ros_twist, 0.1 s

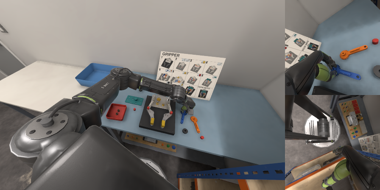R 1 -252 755, -43 -49 -76, 48 59 -65, 96, tips 15 -12 123, 21 106 124, 4 106 125, -13 107 122, -28 104 102. L 519 -11 873, 0 -1 -100, -76 65 -1, 6, tips 15 -36 124, 24 -57 126, 6 -58 125, -10 -40 63, -21 -40 57. Base. Head 33 49. Camera 86 42 1425, 55 36 -76, 55 -84 0

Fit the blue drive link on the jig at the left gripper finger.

right_twist: {linear: {x: 0.000, y: 0.000, z: 0.000}, angular: {x: 0.00, y: 0.00, z: 0.00}}
right_gripper: {position: 0.096}
right_thumb: {thumb_x: 0.000, thumb_y: 0.000, thumb_z: 0.000}
right_index: {index_x: 0.000, index_y: 0.000, index_z: 0.000}
right_middle: {middle_x: 0.000, middle_y: 0.000, middle_z: 0.000}
right_ring: {ring_x: 0.000, ring_y: 0.000, ring_z: 0.000}
right_little: {little_x: 0.000, little_y: 0.000, little_z: 0.000}
left_twist: {linear: {x: 0.000, y: -0.003, z: 0.039}, angular: {x: 0.00, y: 0.00, z: 0.00}}
left_gripper: {position: 0.000}
left_thumb: {thumb_x: 0.000, thumb_y: 0.000, thumb_z: 0.000}
left_index: {index_x: 0.000, index_y: 0.000, index_z: 0.000}
left_middle: {middle_x: 0.000, middle_y: 0.000, middle_z: 0.000}
left_ring: {ring_x: 0.000, ring_y: 0.000, ring_z: -0.009}
left_little: {little_x: 0.000, little_y: 0.000, little_z: 0.000}
cmd_vel: {linear: {x: 0.000, y: 0.000}, angular: {z: 0.00}}
head: {pan: 0.00, tilt: 0.00}
